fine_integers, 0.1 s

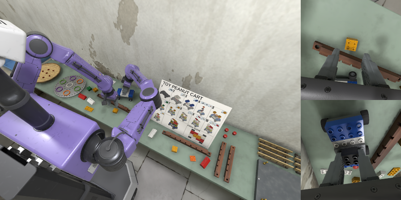R 562 41 82, -9 35 -93, -96 -27 0, 31. L 401 41 95, 1 0 -100, -14 99 0, 46. Base. Camera -17 -437 896, 55 26 -79, 42 -91 0
56229,4140,8172,-22993,17457,4251,3060,40093,4074,9511,-2200,31275,-37,4618,0,0,0

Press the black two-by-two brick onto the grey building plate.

56244,4071,7378,-23077,17477,4225,2062,40246,4088,9428,-2201,31295,-37,4618,4,0,1
